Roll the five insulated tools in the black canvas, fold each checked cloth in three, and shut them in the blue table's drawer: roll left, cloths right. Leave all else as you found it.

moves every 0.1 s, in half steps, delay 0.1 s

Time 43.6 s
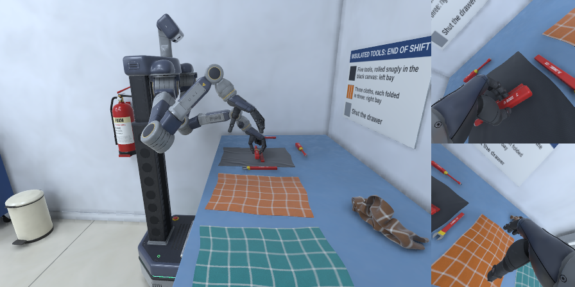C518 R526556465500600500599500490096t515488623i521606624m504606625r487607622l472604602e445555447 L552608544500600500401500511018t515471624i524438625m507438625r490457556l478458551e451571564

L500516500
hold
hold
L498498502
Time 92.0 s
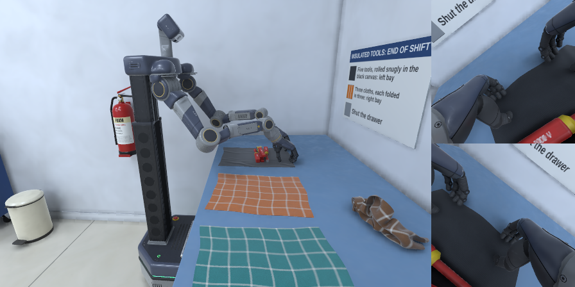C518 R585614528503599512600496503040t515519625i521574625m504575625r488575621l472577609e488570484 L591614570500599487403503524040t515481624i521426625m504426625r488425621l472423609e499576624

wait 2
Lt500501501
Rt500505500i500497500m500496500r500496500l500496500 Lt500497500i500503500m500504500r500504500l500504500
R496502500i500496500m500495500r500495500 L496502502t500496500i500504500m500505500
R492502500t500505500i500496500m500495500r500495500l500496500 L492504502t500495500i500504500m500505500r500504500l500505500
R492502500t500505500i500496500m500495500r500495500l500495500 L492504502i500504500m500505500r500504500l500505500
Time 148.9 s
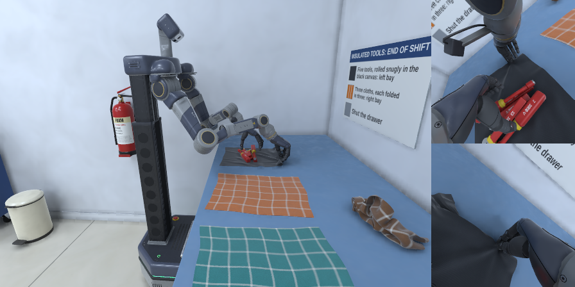C518 R580611527502600507600498496000t516548624i523556627m504548626r488547622l472549610e485572484 L544603550499600495401500513083t515502624i521404626m504404625r488403622l472403606e484585619

L520482522500502500500t500493501i500502500m500502500
L536486536t500496500i500502500m500503500r500502500l500503501
L550488548498502500500t500495500i500502500r500503500l500503501
L558490554t501487500i500507501m500504500r500505500l500504501
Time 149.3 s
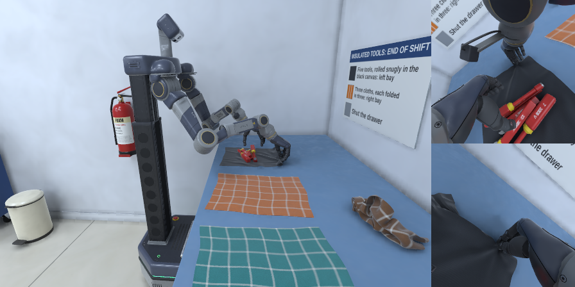C518 R580611527502600507600498496000t516548624i523556627m504548626r488547622l472549610e485572484 L549599555499600495401500514076t515497625i521406626m504406625r488406622l472406607e486584621

L564492556500502500500t500498500i500504500m500505500l500503501e522486524
L564494552t500499500i500503500m500505500r500505500l500504501e528484524
L560496542i500502499m500505500r500504500
L556500530500502498500t500497500i500503500m500505500r500505500l500505501
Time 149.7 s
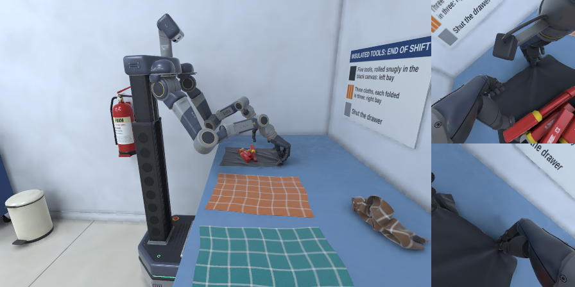C518 R580611527502600507600498496000t516548624i523556627m504548626r488547622l472549610e485572484 L563597566499600495401500516065t515492625i521412626m504412625r488411622l472410609e491582626

L552506524i500504500m500504500r500504500
L550512522498500498500t500497500m500501500r500505500l500505500
L550518518t501487499i500508500m500504500
L550522516498500498500t500497500i500504500m500505500r500504500l500504500
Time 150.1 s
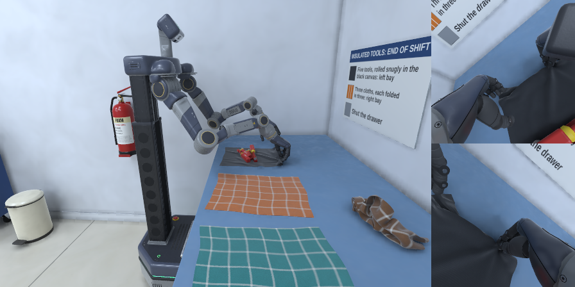C518 R580611527502600507600498496000t516548624i523556627m504548626r488547622l472549610e485572484 L575599572499600494401500517058t515489625i521416626m504416625r488417622l472416610e495579627

L544524510498502498500t500499500i500504500m500505500
L536522508t500497500i500503500m500502500r500503500l500502500
L524516504t500499500m500502500
L516510502t500495499i500503499m500502499
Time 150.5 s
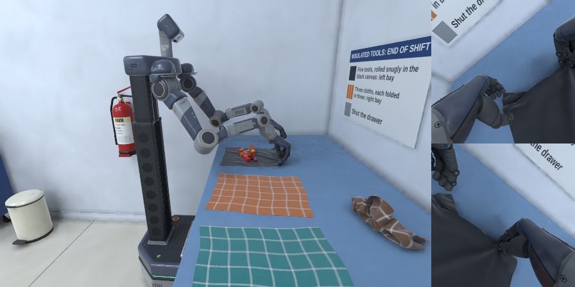C518 R580611527502600507600498496000t516548624i523556627m504548626r488547622l472549610e485572484 L585604574499600493402501518047t515483625i521422626m504421625r488421622l473420609e499576627

Lt500502500i501500500m500501500
L500502500500500498500i500499500
Li500499500
hold
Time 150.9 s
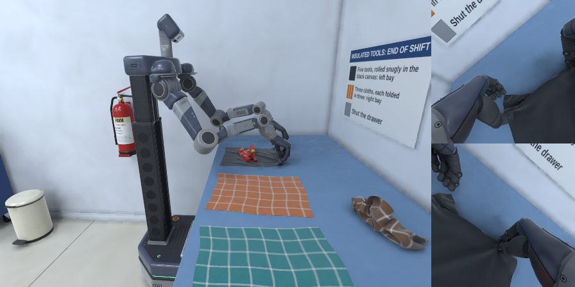C518 R580611527502600507600498496000t516548624i523556627m504548626r488547622l472549610e485573484 L588606575500600493402501517044t515482624i521423625m504423625r488422622l473420609e500576627

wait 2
L498498500
hold
L498496500
hold
L498498500
hold
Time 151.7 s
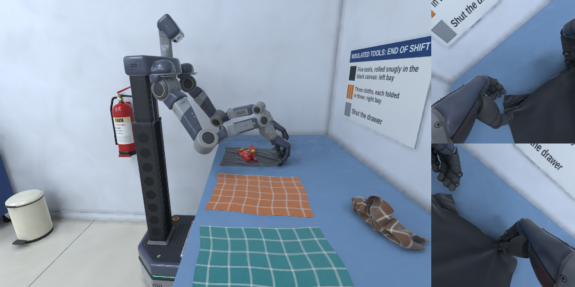C518 R580611527502600507600498496000t516548624i523556627m504548626r488547622l472549610e485573484 L588606575500600493402502517045t515483624i521423625m504423625r488423622l473420609e499576627

L498502500t500499500i500501500m500501500r500501500l500501500
L498504500
L498508500t500497500r500503500l500503500
L500512500t500490499i500504500m500503500
L500516500t500499500i500501500m500501500r500504500l500504500
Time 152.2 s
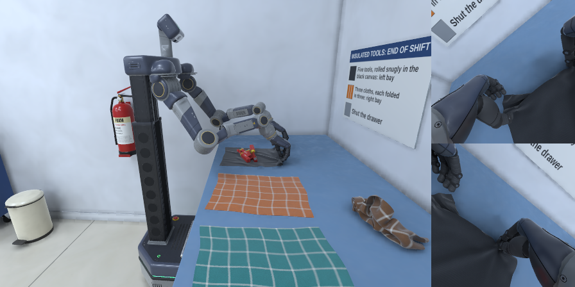C518 R580611527502600507600498496000t516548624i523556627m504548626r488547622l472549610e485572484 L588607574500600493402502517043t515482624i521424625m504424625r488424622l473422609e499576626

L500518500t500491498i500506499m500504499
L500518500t499500500i500503500m500504500r500503500l500503500
L500514500t500495499m500502500
L500512500t501487497i500506499m500503499
